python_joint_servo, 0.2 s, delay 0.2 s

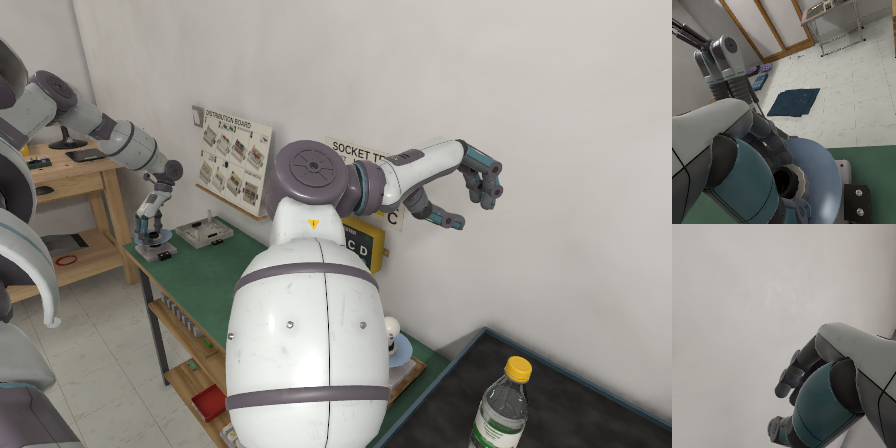R joints 53 66 -4 137 19 -82 54, 649 -430 562, 71 -25 -65, 61 -23 76, 25, tips 21 35 153, 30 80 155, 6 81 155. L joints -37 115 7 76 -41 81 18, 453 701 70, 0 1 -100, 78 62 0, 45, tips 30 -25 153, 33 -91 155, 8 -90 154. Torso joints 497. Base. Camera 190 -689 772, 57 69 -45, 78 -62 4
right.servo_j([0.930, 1.159, -0.077, 2.384, 0.325, -1.424, 0.949])
right.gripper.move(0.025)
right.move_thumb(0.021, 0.035, 0.153)
right.move_index(0.030, 0.080, 0.155)
right.move_middle(0.006, 0.081, 0.155)
left.servo_j([-0.641, 2.001, 0.123, 1.320, -0.714, 1.409, 0.311])
left.gripper.move(0.045)
left.move_thumb(0.030, -0.025, 0.153)
left.move_index(0.033, -0.091, 0.155)
left.move_middle(0.008, -0.090, 0.154)
torso.move(0.497)
base.move(0.000, 0.000, 0.000)

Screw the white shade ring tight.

right.servo_j([0.927, 1.159, -0.075, 2.381, 0.326, -1.420, 0.949])
right.move_thumb(0.022, 0.035, 0.154)
right.move_index(0.030, 0.081, 0.155)
right.move_middle(0.006, 0.080, 0.155)
left.servo_j([-0.650, 2.023, 0.126, 1.338, -0.761, 1.415, 0.231])
left.gripper.move(0.030)
left.move_thumb(0.016, -0.042, 0.149)
left.move_index(0.033, -0.083, 0.153)
left.move_middle(0.009, -0.087, 0.153)
